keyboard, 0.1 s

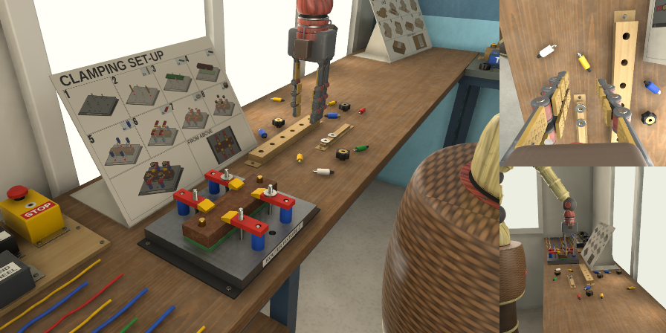R 129 332 864, -1 100 0, -81 0 59, 38. Base. Camera 460, 0 49 87, 100 1 0

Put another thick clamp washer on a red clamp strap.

> d16 f10 w18
